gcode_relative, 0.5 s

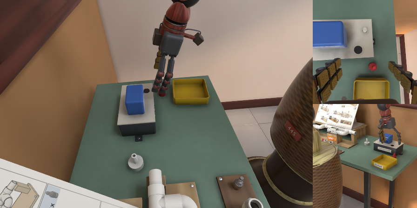R 581 -223 113, 27 -11 -96, -7 -99 10, 110. Camera 623 277 474, -4 -71 -70, -99 11 -5

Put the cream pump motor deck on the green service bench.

G91 G1 X19.9 Y41.1 Z23.5 A-4.2 B-18.8 C1.3 S110.4
